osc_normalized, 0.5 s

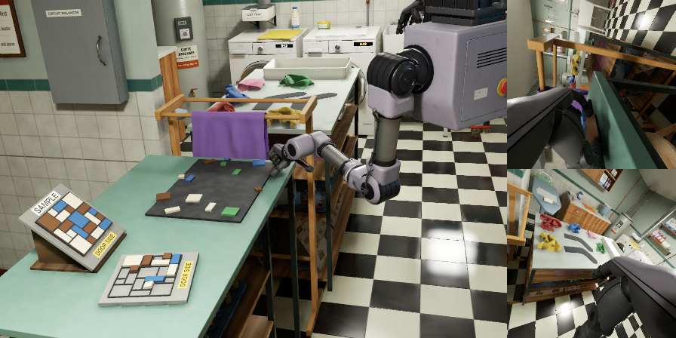R 611 -426 402, 0 0 -100, 100 0 0, 96, tips 15 -12 123, 26 105 124, 5 106 125, -16 106 122, -40 102 103. L 577 274 10, 52 45 -73, -74 66 -12, 25, tips 15 -19 109, 23 -75 110, 5 -44 68, -11 -40 61, -27 -37 55. Base. Camera -965 1202 783, 81 -45 -39, -51 -86 -7

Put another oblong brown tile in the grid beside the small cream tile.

[0.000, 0.000, 0.000, 0.000, 0.000, 0.000, -1.00, 0.000, 0.000, 0.000, 0.000, 0.000, 0.000, 0.000, 0.000, 0.000, 0.000, 0.000, 0.000, 0.000, 0.000, 0.000, 0.006, 0.104, 0.156, -0.012, 0.009, -0.029, 0.80, 0.000, 0.000, 0.000, 0.000, 0.000, 0.000, 0.000, 0.000, -0.027, 0.000, -0.005, -0.023, 0.000, -0.006, -0.011, 0.000, 0.000, 0.000]
